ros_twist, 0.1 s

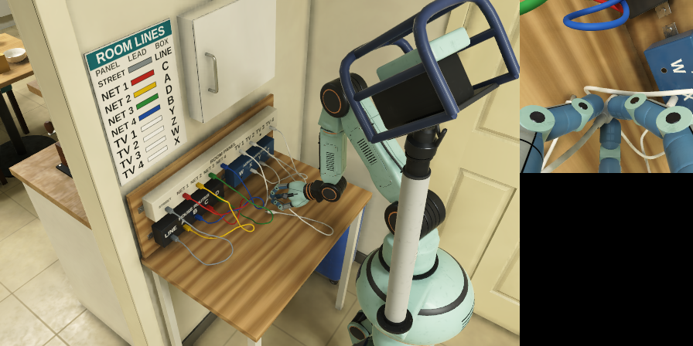R 473 -49 98, 82 13 -55, 40 -83 40, 9, tips 0 -11 147, 8 5 146, -11 11 147. Base. Camera -186 913 1200, 46 -61 -64, -80 -60 -1

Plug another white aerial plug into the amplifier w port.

twist: {linear: {x: 0.143, y: 0.026, z: 0.028}, angular: {x: -0.02, y: -0.10, z: -0.23}}
gripper: {position: 0.000}
thumb: {thumb_x: 0.000, thumb_y: 0.000, thumb_z: 0.000}
index: {index_x: 0.000, index_y: 0.000, index_z: 0.000}
middle: {middle_x: 0.000, middle_y: 0.000, middle_z: 0.000}
cmd_vel: {linear: {x: 0.000, y: 0.000}, angular: {z: 0.00}}
